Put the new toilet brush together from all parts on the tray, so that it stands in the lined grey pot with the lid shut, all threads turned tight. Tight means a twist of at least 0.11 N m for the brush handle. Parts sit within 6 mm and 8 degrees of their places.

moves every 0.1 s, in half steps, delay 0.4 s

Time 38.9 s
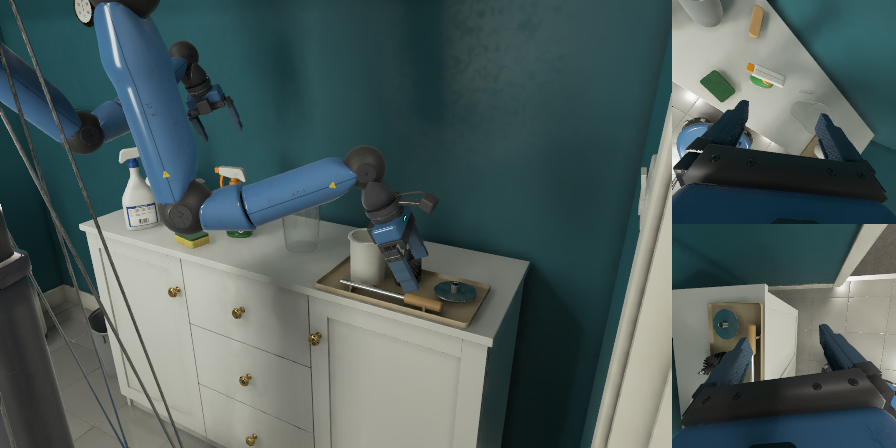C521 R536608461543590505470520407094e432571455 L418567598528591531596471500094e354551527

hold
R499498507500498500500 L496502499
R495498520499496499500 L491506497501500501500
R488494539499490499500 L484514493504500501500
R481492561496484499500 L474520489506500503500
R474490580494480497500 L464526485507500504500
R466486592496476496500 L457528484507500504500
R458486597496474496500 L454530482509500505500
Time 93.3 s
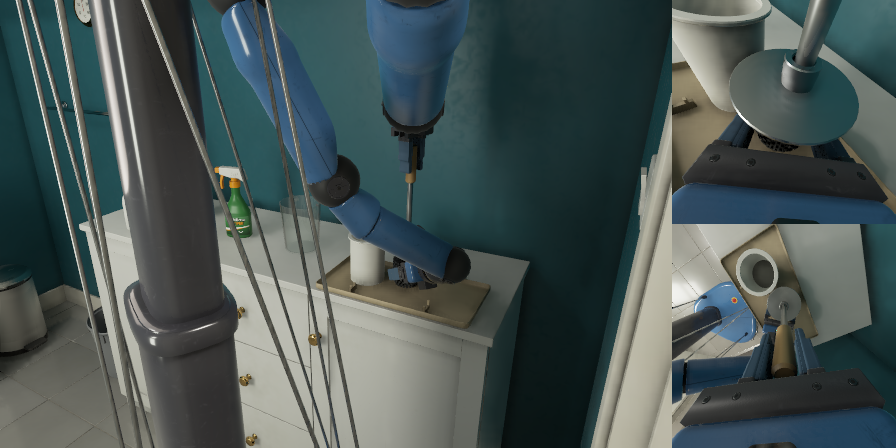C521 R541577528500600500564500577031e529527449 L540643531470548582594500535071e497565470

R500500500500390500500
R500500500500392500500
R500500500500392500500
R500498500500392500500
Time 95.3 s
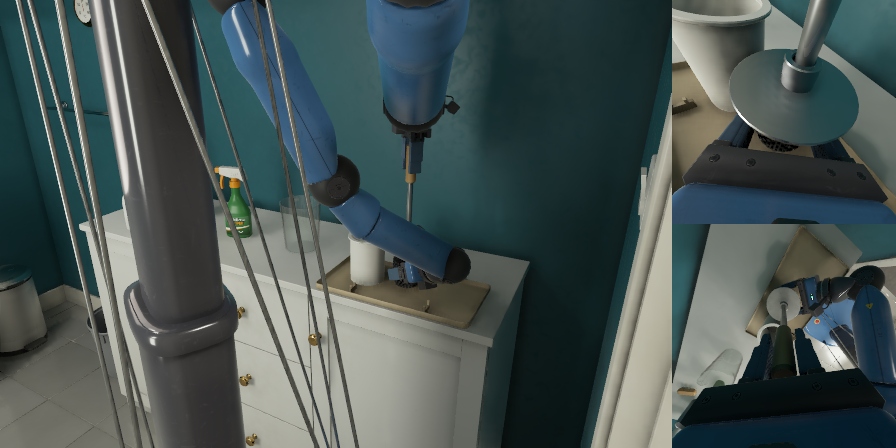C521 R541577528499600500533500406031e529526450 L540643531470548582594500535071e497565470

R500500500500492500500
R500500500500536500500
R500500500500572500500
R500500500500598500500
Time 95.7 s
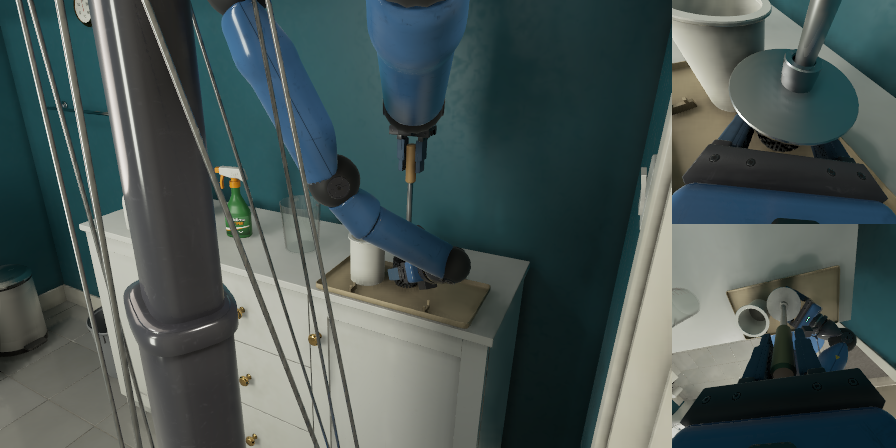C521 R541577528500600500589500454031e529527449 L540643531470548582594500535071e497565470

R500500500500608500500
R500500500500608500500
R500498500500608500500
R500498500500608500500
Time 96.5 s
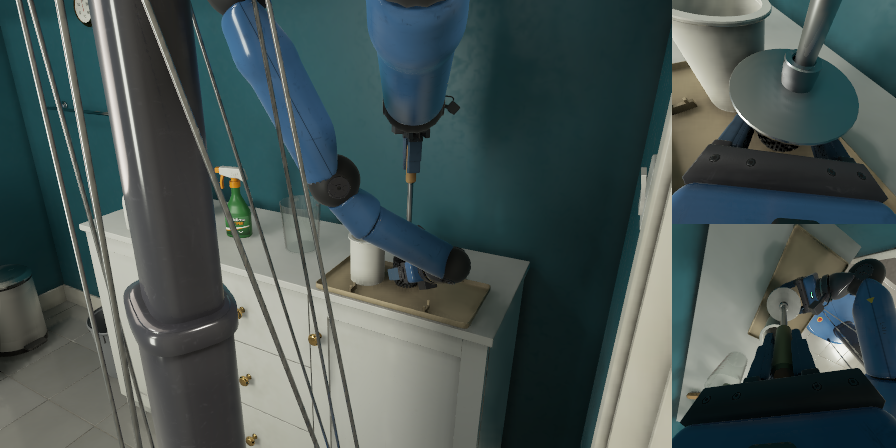C521 R541577528500600500506500400023e529527449 L540643531470548582594500534071e497565470

R500498500500608500500
R500498500500608500500
R500498500500608500500
R500498500500610500500
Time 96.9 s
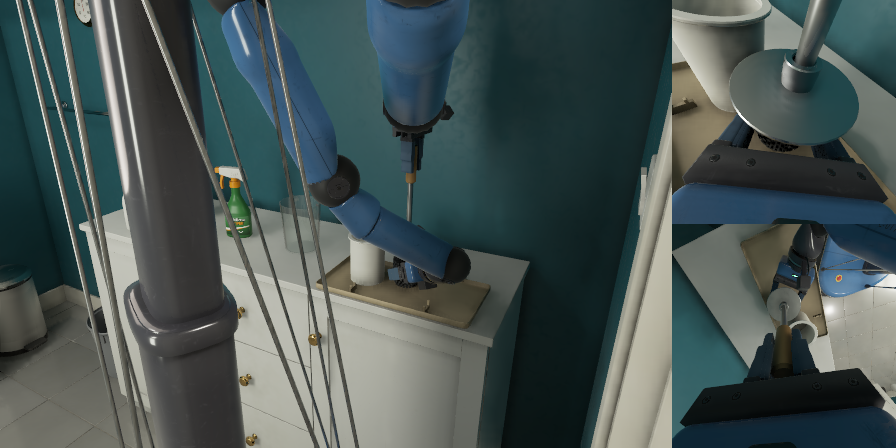C521 R541577528500600500423500436023e529527449 L540643531470548582594500534071e497565470

R499498499500610500500
R499498499500610500500
R500498500500608500500
R500498500500608500500
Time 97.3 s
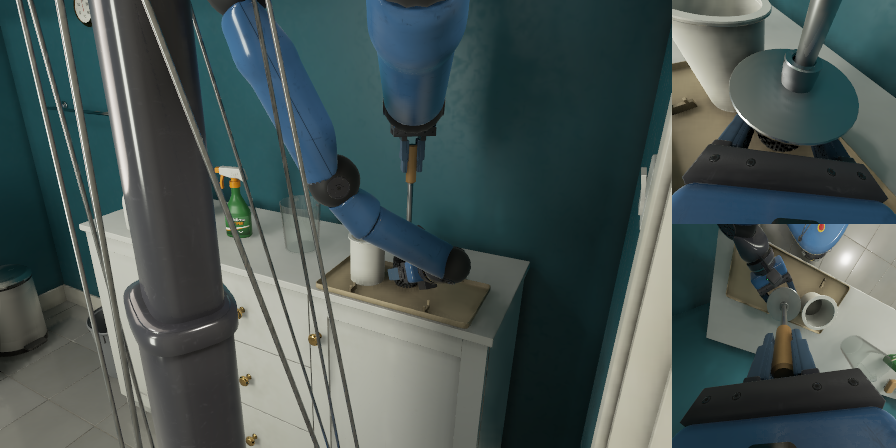C521 R541577528500600500400500504023e529527449 L540643531470548582594500534071e497565470

R500498500500608500500
R500498500500610500500
R500498500500610500500
R499498499500606500500
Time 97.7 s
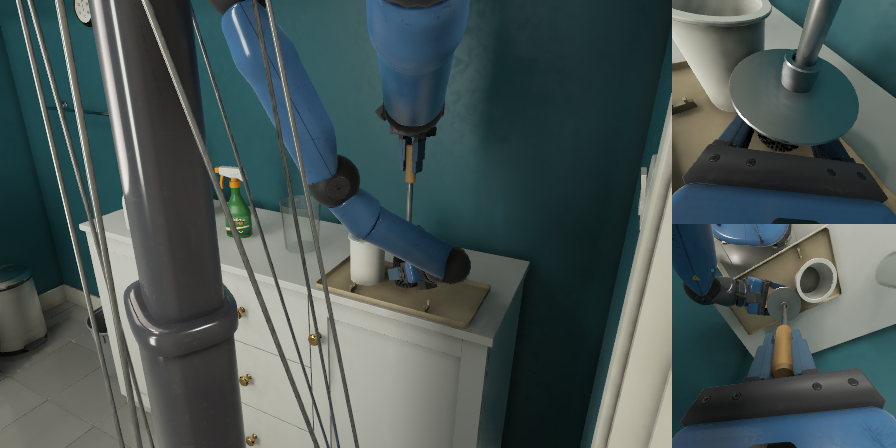C521 R541577528500600500436500577023e529527449 L540643531470548582594500534071e497565470

R499498499500596500500
R500498500500582500500
R500498500500566500500
R501498499500550500500
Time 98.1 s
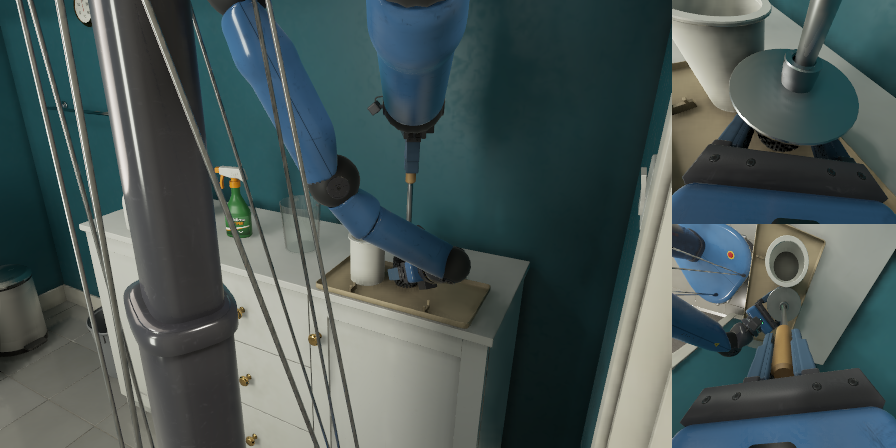C521 R541577528500600500514500599024e529527450 L540643531470548582594500534071e497565470

R500498500500536500500
R500498500500526500500
R500498500500518500500
R500498500500512500500
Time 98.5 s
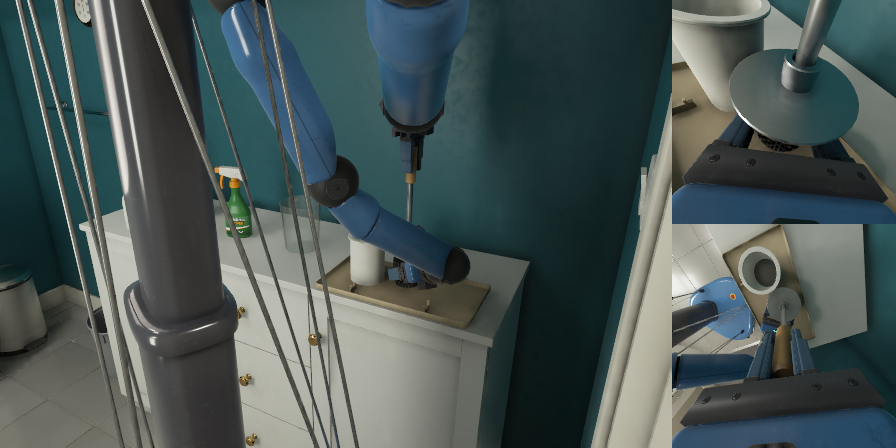C521 R541577528500600500569500572023e529527449 L540643531470548582594500534071e496565470

hold
R499498499500504500500
hold
hold
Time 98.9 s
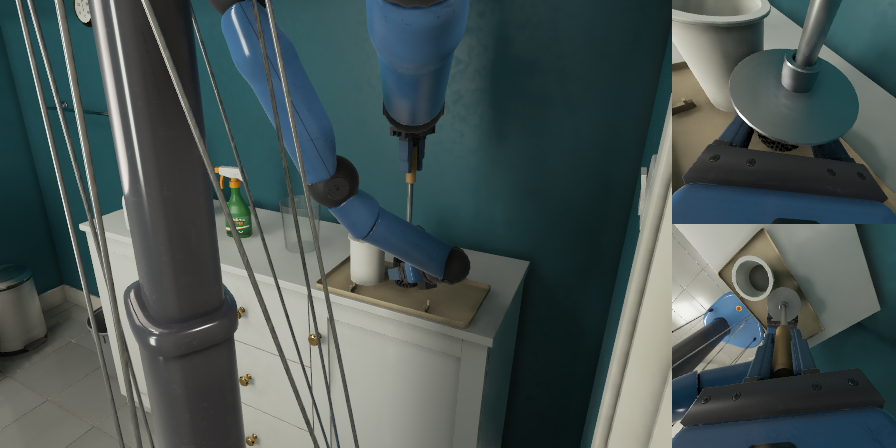C521 R541577528500600500582500557024e529527450 L540643531470548583594500534071e496565470

hold
hold
R500498500
hold
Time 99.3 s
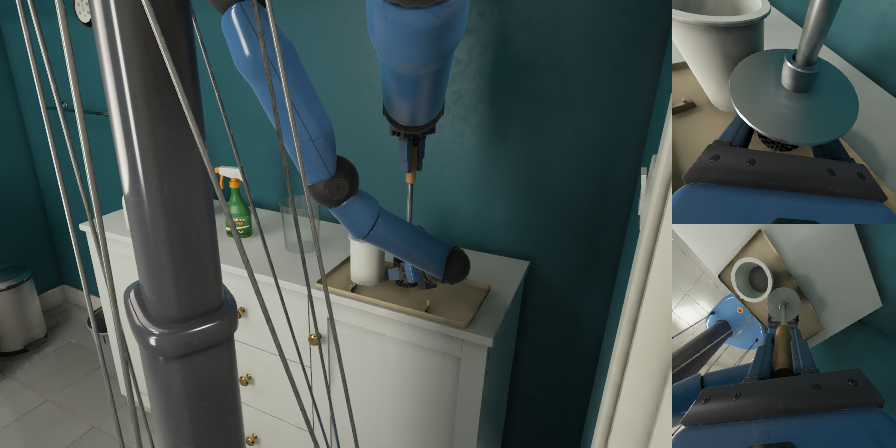C521 R541577528500600500584500555024e529527449 L540643531470548582594500534071e496565470

hold
R500496500500502500521 L499500501500498500517
hold
hold
R499498499
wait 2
R500500500503500503500 L503496494
R499500501506500505500 L505492483
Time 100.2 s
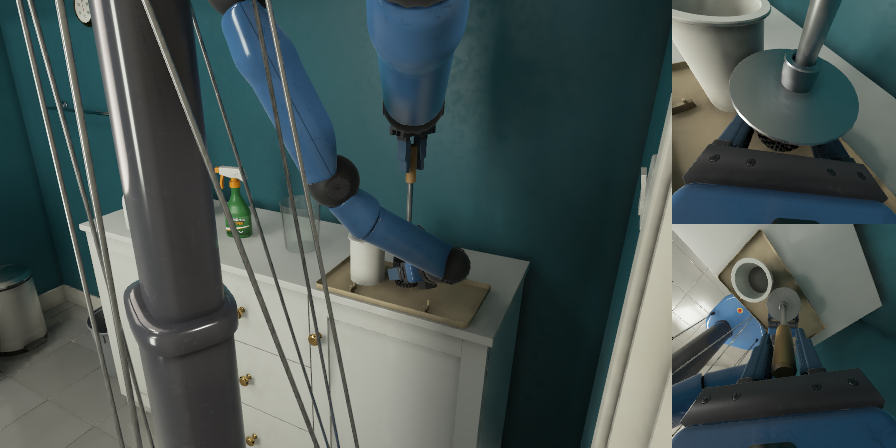C521 R541576528500600500584500554040e529527450 L540643531470548582594500534071e497565470

R499502501512500508500 L510482469
R499502504520502511500 L517472453500502500500
R496502504526502516500 L522458441497502500460
R495500506532502522500 L522446439494502500460
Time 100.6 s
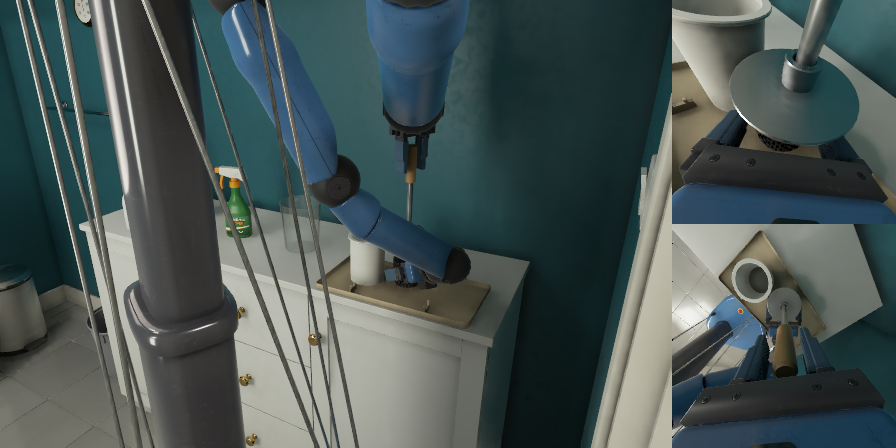C521 R541576528499600501584500554045e529527449 L540643531470548582594500535088e497565470

R495502509535502522500 L520432444491504497460
R495502509535502522500 L513424457489504498464
R493500510536502523500 L498422476489504498466
R495500509537502522500 L480426495489506498500
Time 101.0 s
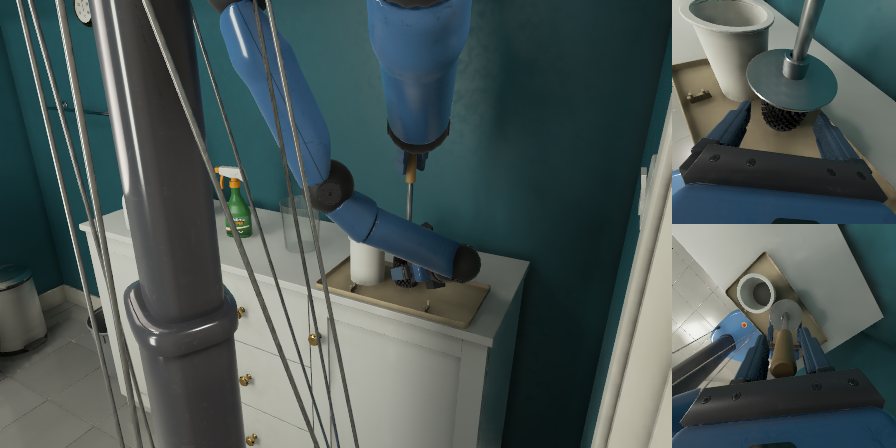C521 R540577529491598515585500553045e531535444 L544637521470549582594500534088e493566466

R496500507533504520500 L461434512486506498500
R495498506530502518500 L444442530486506498500
R496498504523502513500 L433448542487508496500
R497500503516502509500 L426452546489508498500
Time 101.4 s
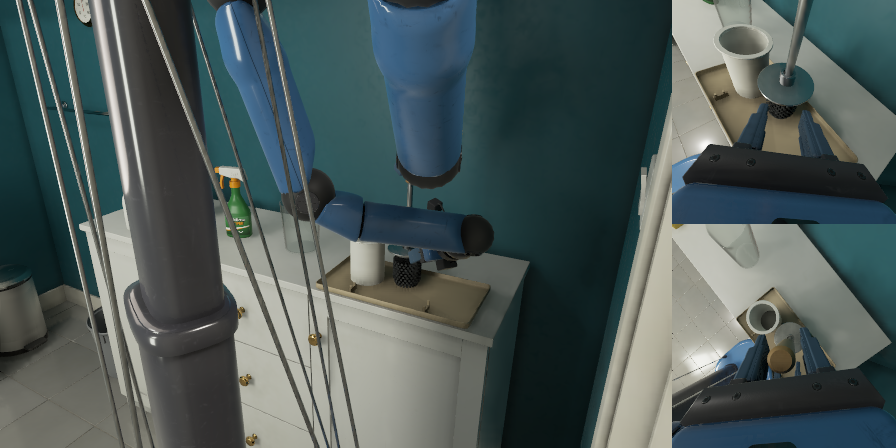C521 R539577531475588540585500552045e534546433 L546621511474556579595501530037e483569464

R500498503509500505500 L425456547489506498500
L426460546487506496500
R500500500501500501500 L428476545487508496500
L430498542489508498500
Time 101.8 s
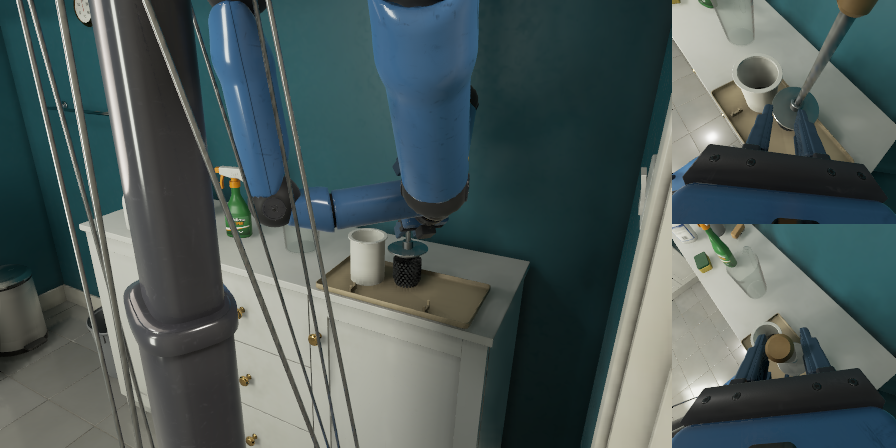C521 R538577532465573559586500550045e534554424 L535608516481566573597501525032e467572464

L437520537489506498500
L449536531490506499500
L462536522493506499500
L474528514496504499500
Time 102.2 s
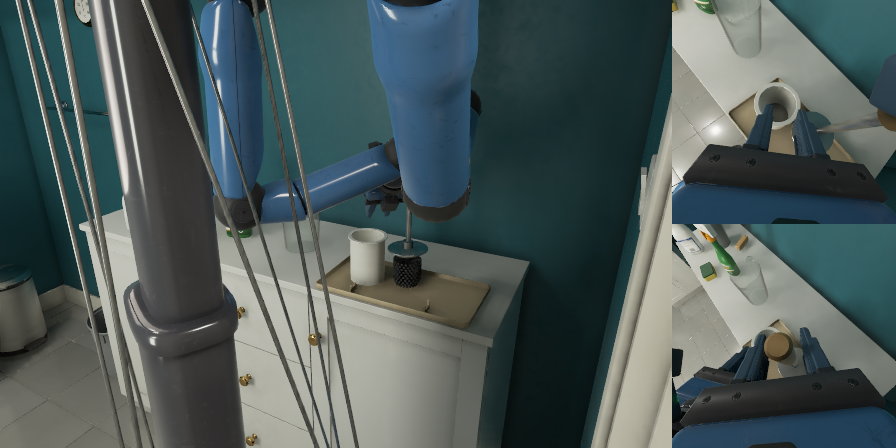C521 R538577533464569562586500550045e535555423 L519600526487574566598501519032e453572460

L485518508
L494508503499500499500
hold
hold
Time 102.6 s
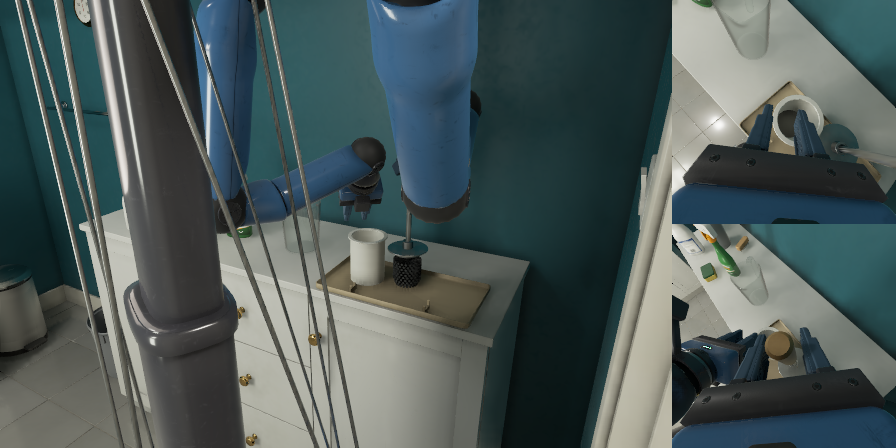C521 R538577533464569562586500550045e535555422 L507607533491579561599501514032e447571454

hold
hold
hold
hold
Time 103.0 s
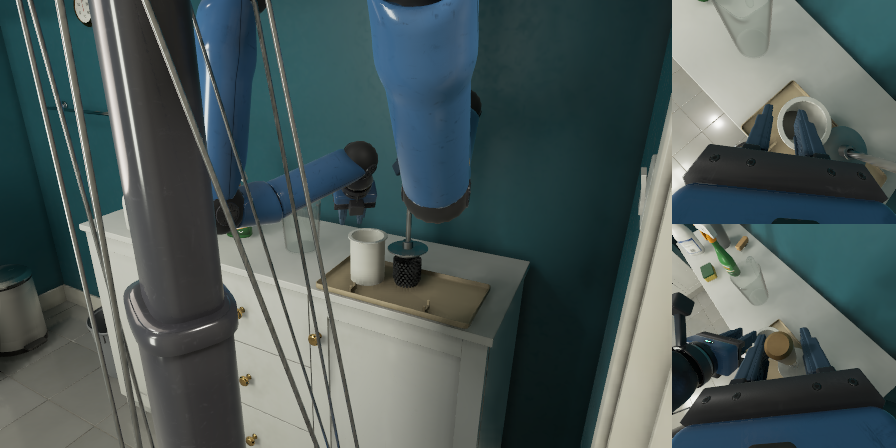C521 R538577533463569562586500550045e535555422 L505609534492580560599500513032e446570452

R500502500
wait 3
L499504501
L499512504
L500522506
L499528507
L497532506
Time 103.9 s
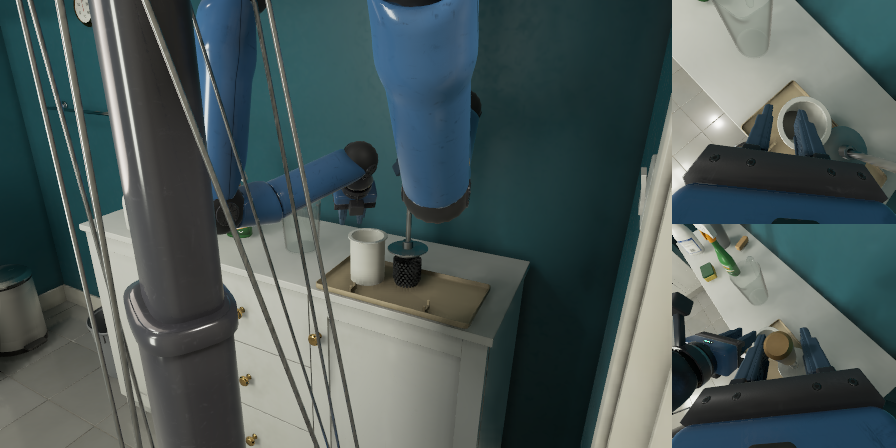C521 R538577533463569562586500550045e535555422 L505609534492580560599500513032e446570452

L499532504
L500528503
L500520500
L500512500
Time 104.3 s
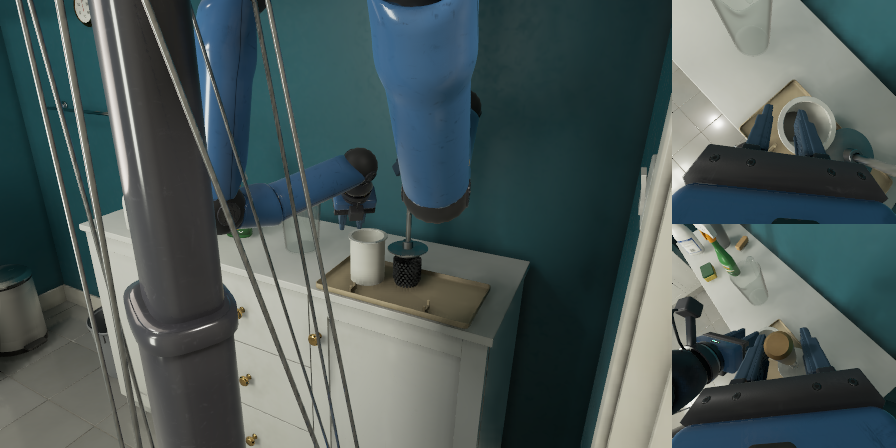C521 R538577533464569562586500550045e535555422 L505614536492580560599500513032e446570452

L500508500
hold
hold
R500498500500500500460 L501500499500500500468
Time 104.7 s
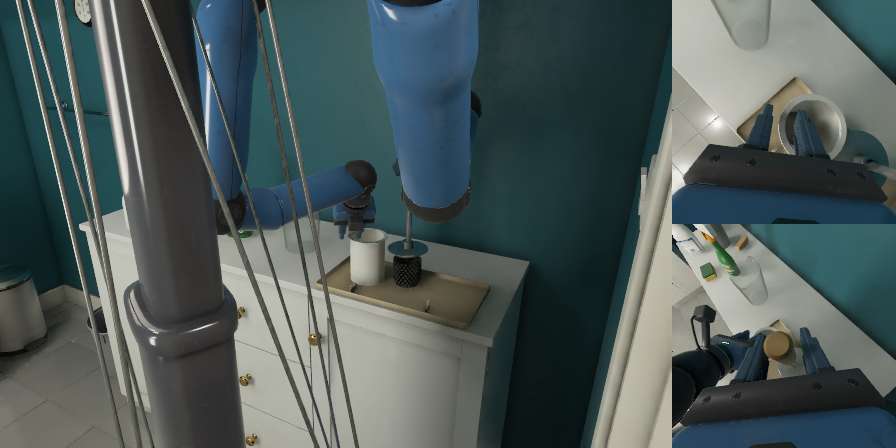C521 R538577533464569562586500550045e535555422 L505620536492580560599500513032e447570452

R500498500500500500460
R499500499500500500460
hold
hold
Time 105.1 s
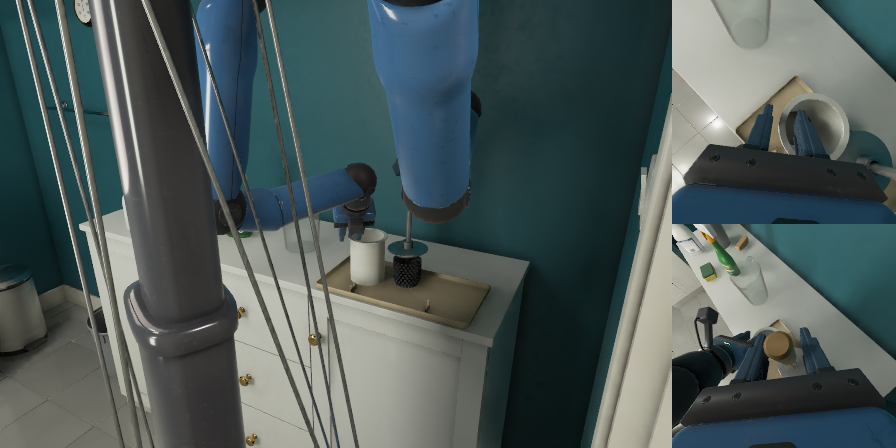C521 R538577533463569562586500550045e535555422 L505621536492580560599500513032e447570452

R500498500500500500468
hold
hold
hold
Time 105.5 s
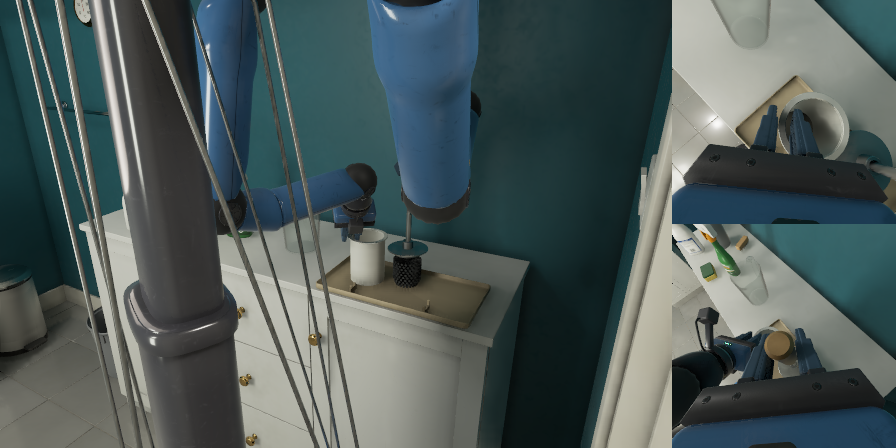C521 R538577533463569562586500550028e534555422 L505621536492580560599500513011e447571452

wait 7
R500486500
R501474499
R503460494
R505450486500502500500 L500496500
R512446470501506499500 L500488500
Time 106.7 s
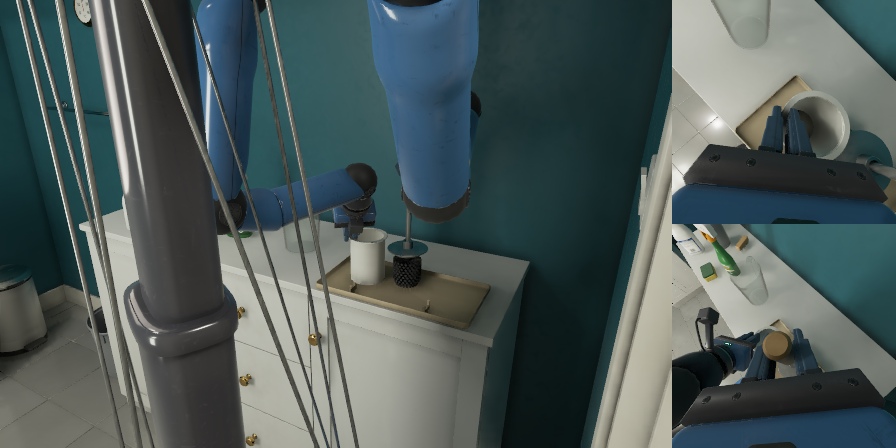C521 R538577533463569562586500550027e534555422 L505621536492580560599500513010e447571452

R521452451500508500500 L499476499
R530464430500510500500 L503458494500502500500
R539476415499512499500 L510444490500504500500
R541484404499514499500 L521434478500510500500
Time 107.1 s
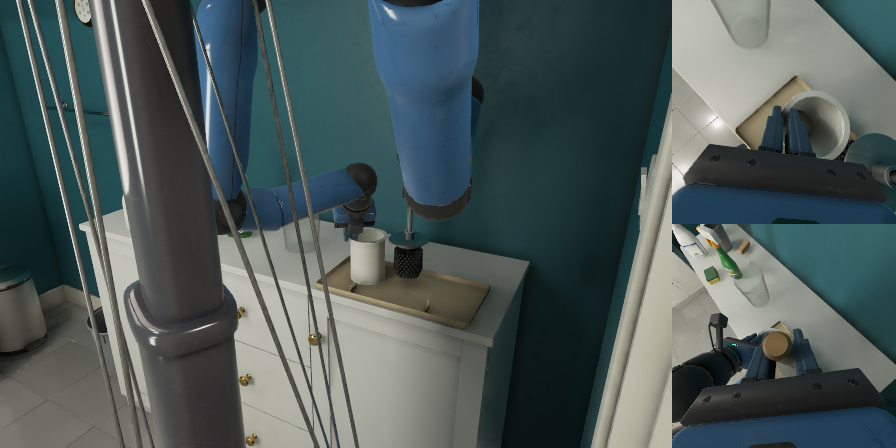C521 R539569531464569562587501550027e535554423 L505621536492580560599500513010e447571452

R544486401500514500500 L533432465500516500500
R544488401500514500500 L547438451499522501500
R542488403500516500500 L559442437497528500500
R544486404500516500500 L564444432499532499500
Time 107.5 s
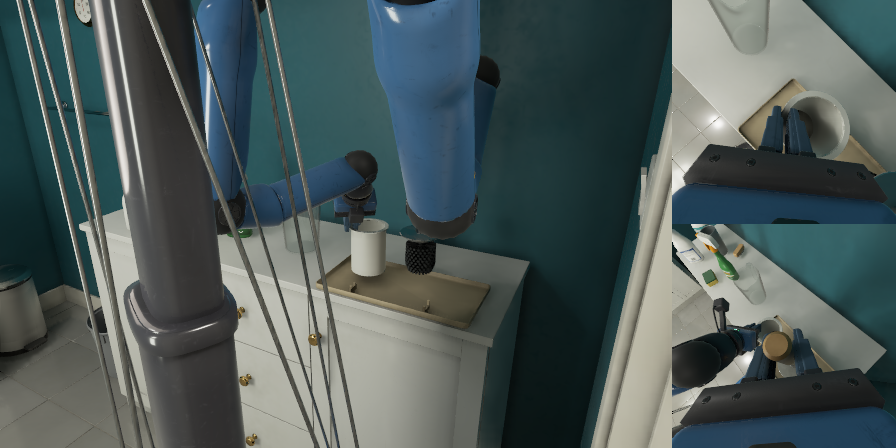C521 R545561517470570565591500542027e536559415 L506613536493580559599500512010e446570452

R545486402499514501500 L566446430499534499500
R544488401500514500500 L569448430500534500500
R542488405500516500500 L567448432501532499500
R540488414500514500500 L560452436501530499500
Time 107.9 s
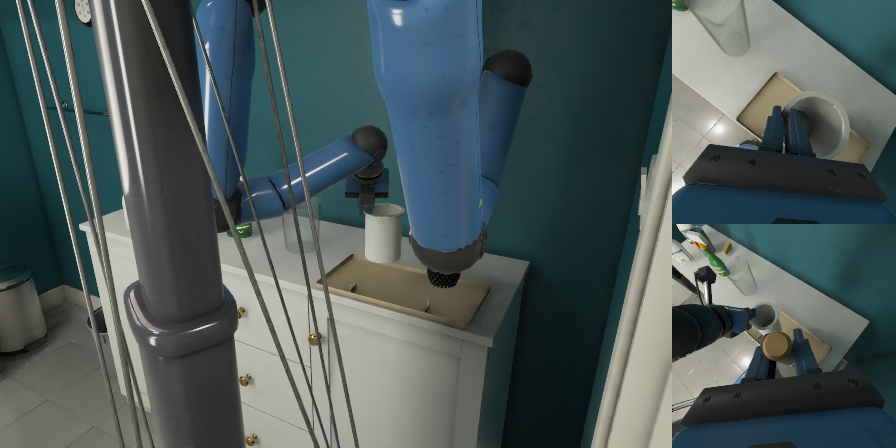C521 R555558496478570568595500531027e535566401 L516599525502581559600501495010e445571455

R533490427500512500500 L551460446501526499500
R521494448500508500500 L537472464501518499500
R515496467500504500500 L522480477500512500500
R508498486500502500500 L510490490
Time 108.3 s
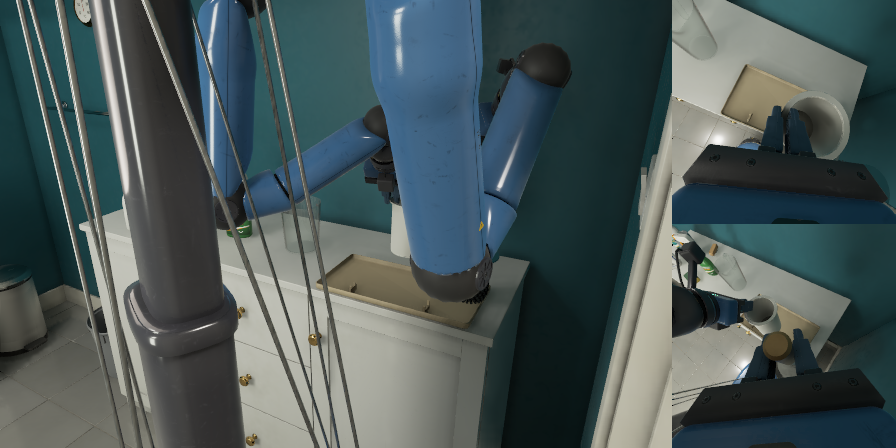C521 R564555474486569571598500520027e534569390 L531587509517580557595500470010e449571461

hold
L500500500
hold
hold
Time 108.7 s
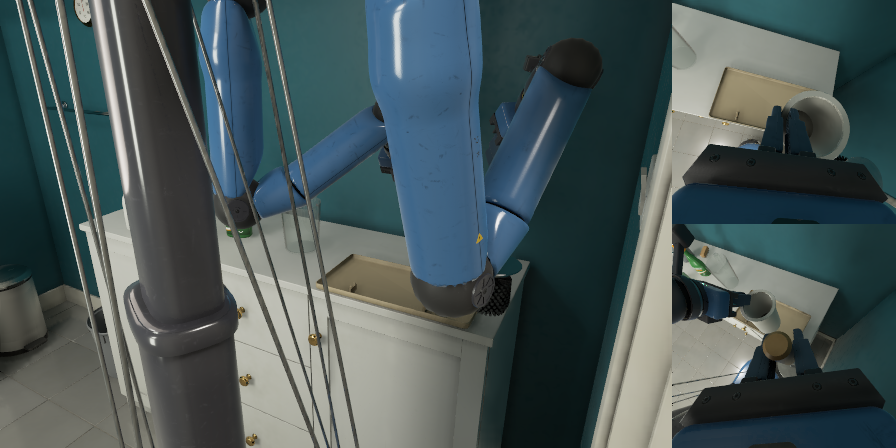C521 R570553462490569572599500514027e533570384 L539580500526580554590501456010e454572463

B499501500
B498504501
B495508503
L499498501500500497500 B493512504
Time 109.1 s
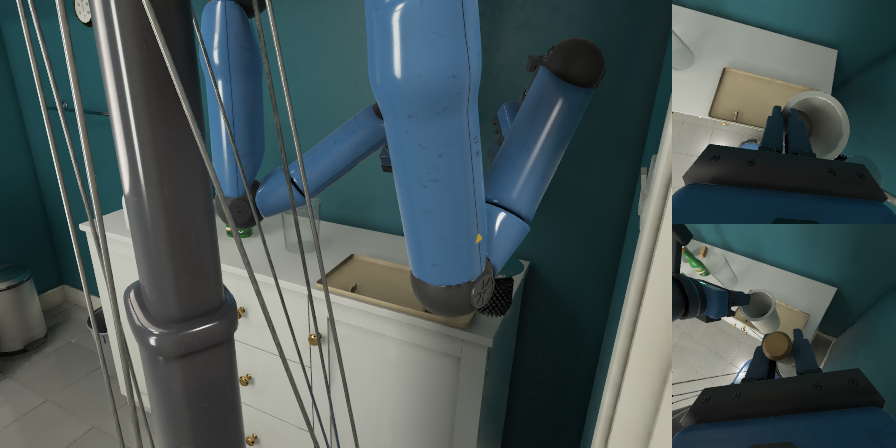C521 R570553462490569572599500513027e533570384 L539580500526580554590501456010e455572463

L496498502 B490516504
B488520506
R494496500 B486523507
B484526508
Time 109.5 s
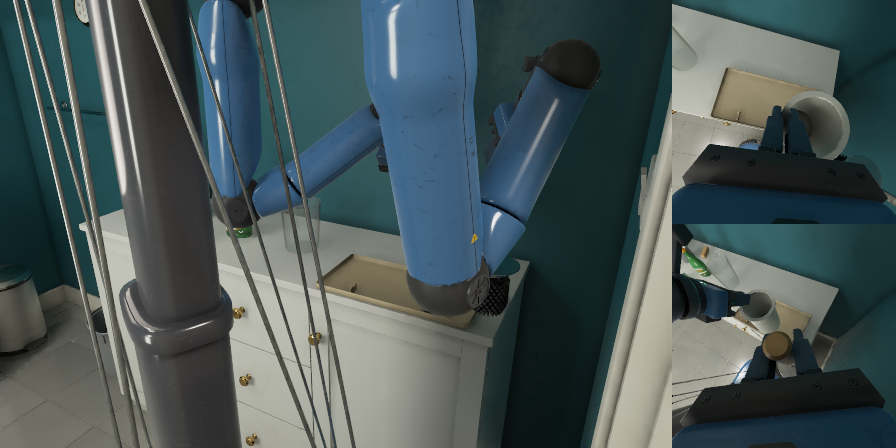C521 R568554463490569572599500514027e531570385 L537580502525580554590501456010e453572464

B481529509
B480532510
B479534510
B477537511
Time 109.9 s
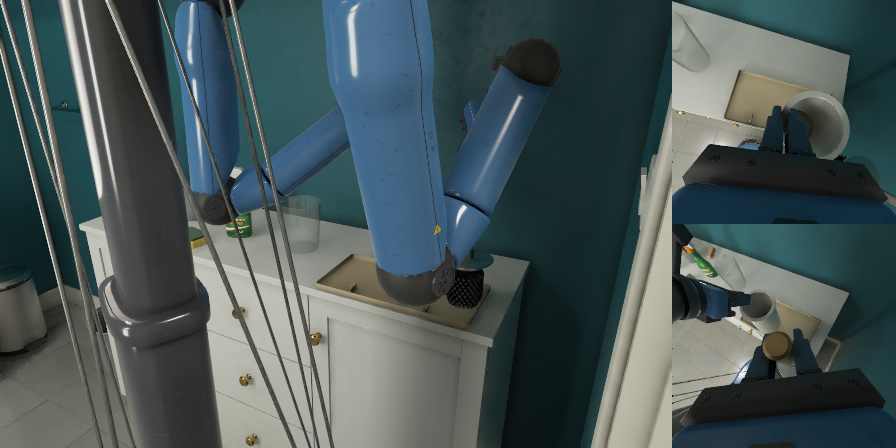C521 R557553470489569571599500516027e523570391 L525580508525580555591500458010e443572468

B475539512
B474541513
B473542513
B473543513
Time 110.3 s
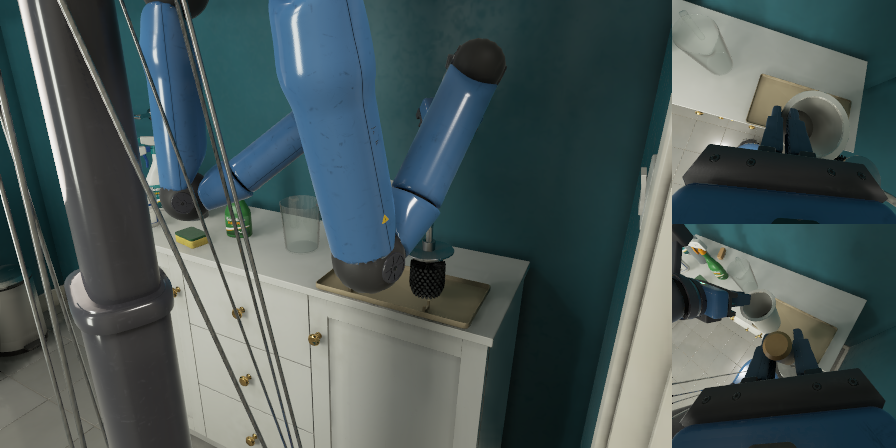C521 R539553480486569571598500519027e508570400 L507580517524580556592500461010e426572474

B473544513
B472544513
B472544514
B472544514
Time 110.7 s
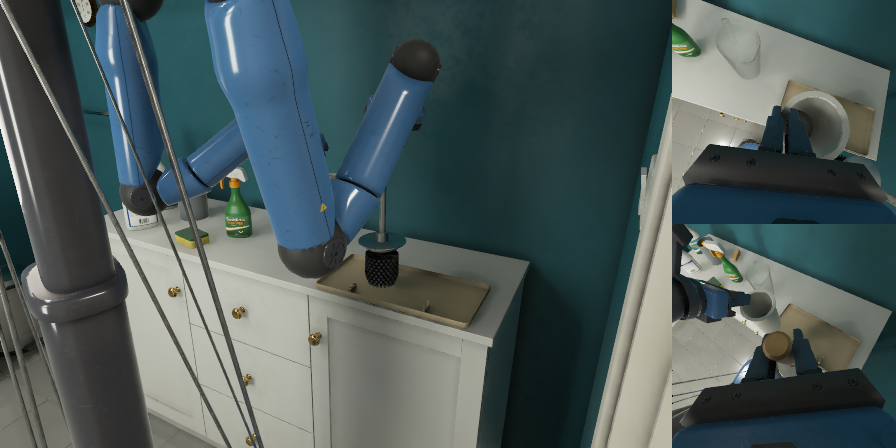C521 R517553492484569570597500522027e489570410 L482580528521580556594500465010e404572482

B473544513
B473543513
B474541513
B475539512
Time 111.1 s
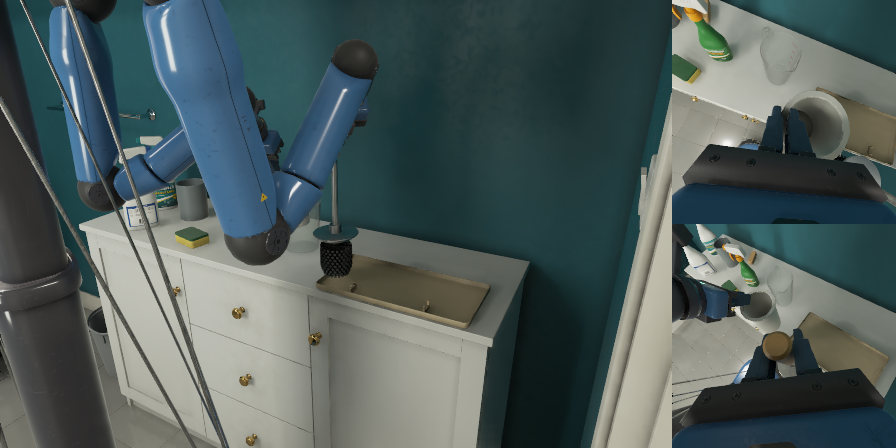C521 R492553504481569570596500527027e468570421 L456580538519580557595500469010e380572489

B477537511
B478535511
B479533510
B481530509
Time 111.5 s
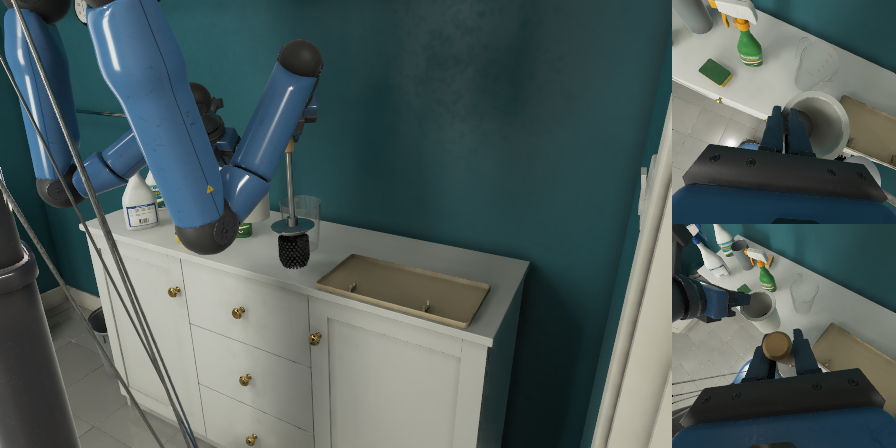C521 R468553515478569569595500530027e447570431 L431580547517580558596500472010e357572495

B484527508
B486524507
R504500498 B487520506
B489516505
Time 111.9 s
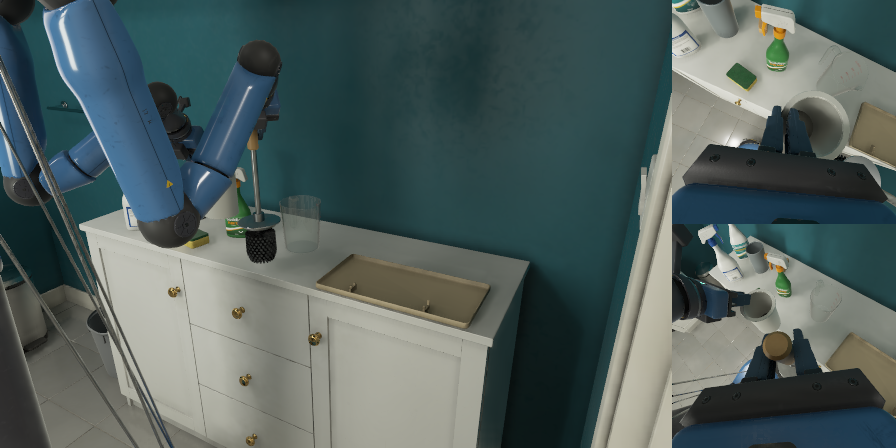C521 R448553522476569568594500533027e430570438 L410580554515580558597500475010e337572499

B492513504
B495509503
B497505502
B499504501
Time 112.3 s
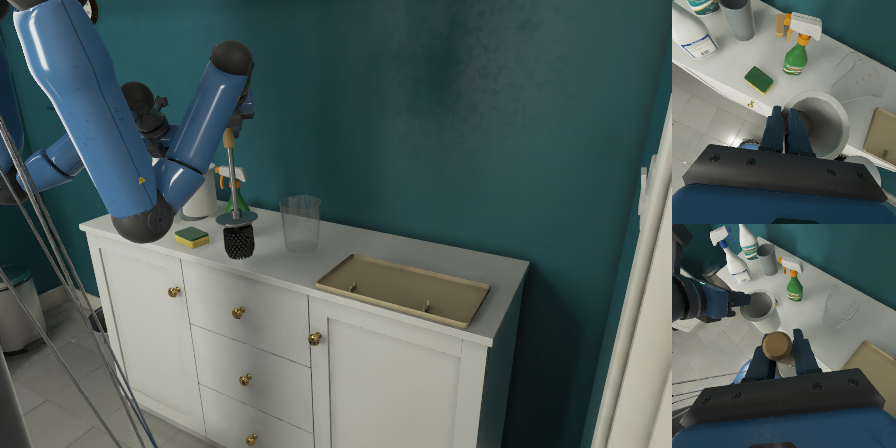C521 R435553527474569567594500535027e418570443 L396580558514580559597500478010e323572502

B502510502
B504522506
B505536509
B506546511
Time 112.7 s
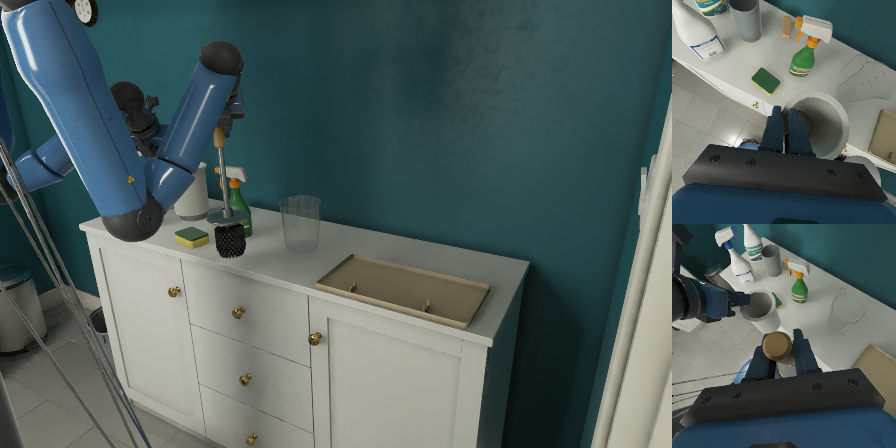C521 R430553529474569567593500536027e413570444 L392580559513580559598500478010e318572502

B507552513
B507554514
B507552513
B507546511
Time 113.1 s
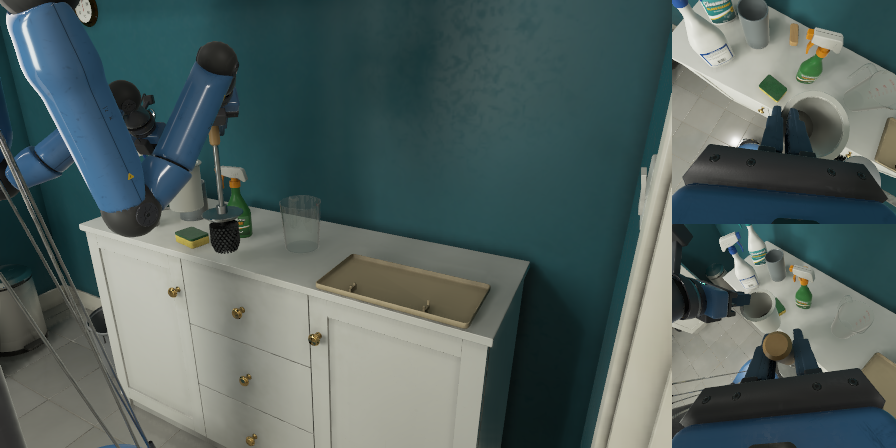C521 R424553538472569567592501538027e408570453 L384579568511579560598501480010e312572509

B505537509
B503525506
B502512503
hold
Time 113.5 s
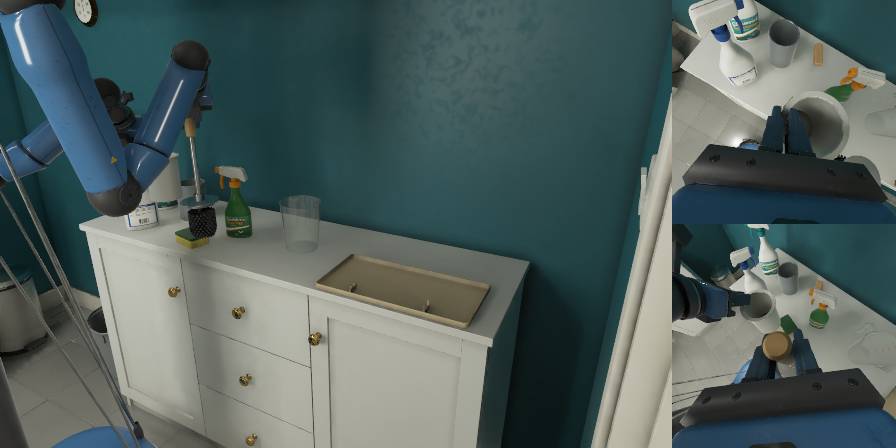C521 R403553562470570565591500542027e393570474 L363580590510580559599500484010e295572526

hold
hold
hold
hold
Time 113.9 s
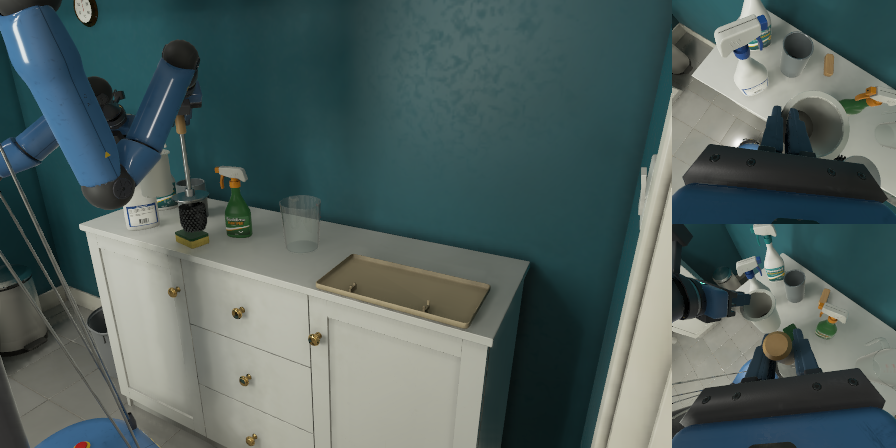C521 R396553571469570565590500543027e385570484 L355580598509580559599500486010e286572535

hold
hold
hold
hold
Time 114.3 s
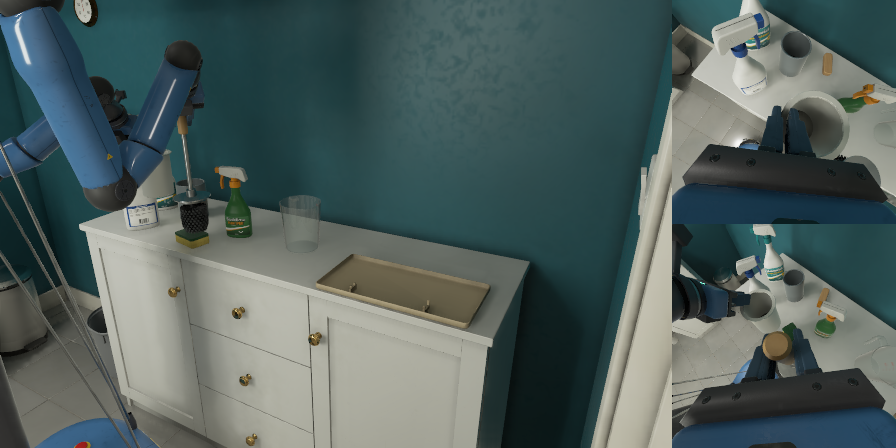C521 R398553569469569565590500543027e385570484 L356580596508580560599500486010e286572535

hold
hold
hold
R497498503 L497498503
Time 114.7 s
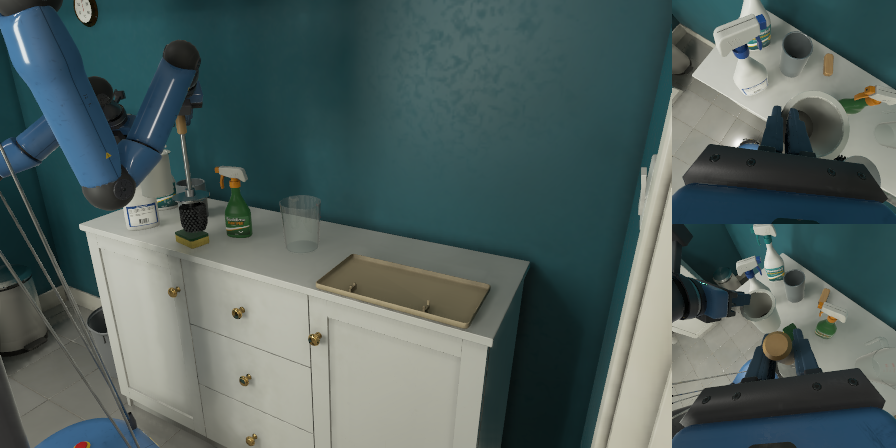C521 R397553570469569565590500543027e385570485 L356580597509580560599500486010e286572535

R495496509500502500500 L500496511499496499500
R489494517500506500500 L504494525499488499500
R485492527500508500500 L506492547497480500500
R485492533500508500500 L508488568494472500500
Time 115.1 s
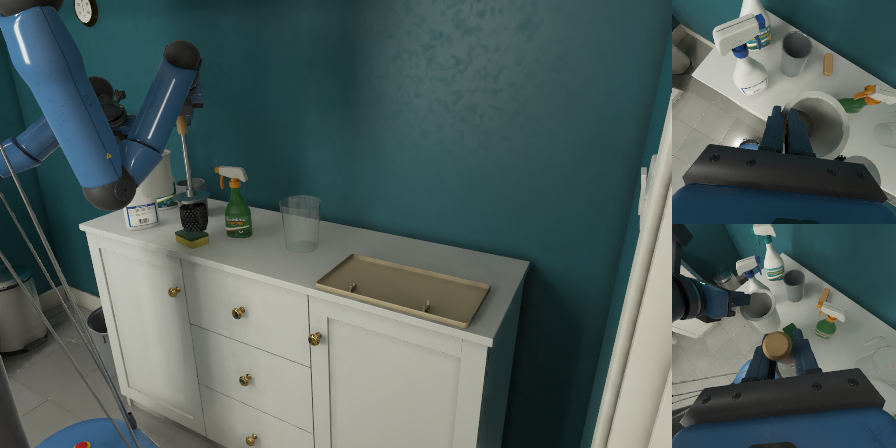C521 R397553570469569565590500543027e385570484 L356580597509580560599500486010e286572535

R485494530500508500500 L510488586494464500500
R488496524501506501500 L510490597496460499500
R493498513 L510492600496458499500
L511496599499458499500
